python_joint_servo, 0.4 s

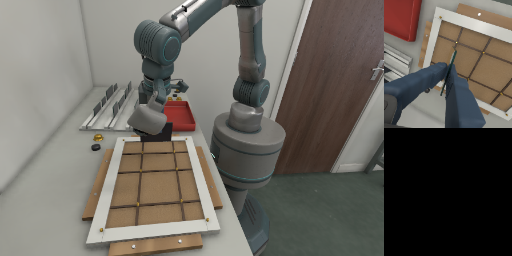R joints -40 22 98 -13 69 42, 446 286 117, 2 -26 -97, -6 96 -26, 4. Torso joints 44. Base. Camera 440 808 405, -17 -86 -48, -99 15 8
arm.servo_j([-0.705, 0.390, 1.702, -0.226, 1.210, 0.738])
arm.gripper.move(0.004)
torso.move(0.044)
base.move(0.000, 0.000, 0.000)

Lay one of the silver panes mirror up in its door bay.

arm.servo_j([-0.721, 0.419, 1.702, -0.219, 1.196, 0.804])
arm.gripper.move(0.000)
